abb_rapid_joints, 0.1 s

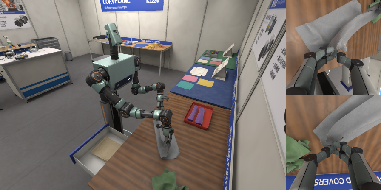R joints 38 -11 70 -6 -100 -90, 633 -136 934, 14 6 -99, -9 99 5, 0, tips 0 -6 145, 12 7 146, -12 5 147. L joints -5 -1 124 28 -101 103, 426 124 933, 26 -48 -84, -2 -87 49, 0, tips 0 6 144, 12 -6 146, -12 -5 145. Torso joints 773. Base. Camera 821 -724 1716, -47 69 -55, 83 56 -2
T_ROB_R: MoveAbsJ [38.4,-11.0,70.0,-6.0,-99.9,-90.4], vmax, fine, tool0;
T_ROB_R: g_MoveTo 0.0;
T_ROB_R: Set_thumb [0.0,-5.7,145.3];
T_ROB_R: Set_index [11.5,6.7,145.9];
T_ROB_R: Set_middle [-11.5,5.2,147.3];
T_ROB_L: MoveAbsJ [-4.7,-0.8,124.5,28.3,-101.1,103.0], vmax, fine, tool0;
T_ROB_L: g_MoveTo 0.0;
T_ROB_L: Set_thumb [0.0,5.8,144.3];
T_ROB_L: Set_index [11.5,-6.2,145.7];
T_ROB_L: Set_middle [-11.5,-4.5,144.9];
Set_torso [772.6];
Set_base [0.0,0.0,0.0];

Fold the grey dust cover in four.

T_ROB_R: MoveAbsJ [39.5,-11.2,71.6,-6.1,-102.7,-90.4], vmax, fine, tool0;
T_ROB_R: Set_thumb [0.0,20.0,129.4];
T_ROB_R: Set_index [11.5,-11.5,136.7];
T_ROB_R: Set_middle [-11.5,-17.2,135.4];
T_ROB_L: MoveAbsJ [-3.1,-0.8,126.5,28.8,-104.4,104.9], vmax, fine, tool0;
T_ROB_L: Set_thumb [0.0,-16.8,130.4];
T_ROB_L: Set_index [11.5,12.1,135.7];
T_ROB_L: Set_middle [-11.5,10.1,137.0];
Set_torso [754.0];
Set_base [0.0,0.1,0.0];
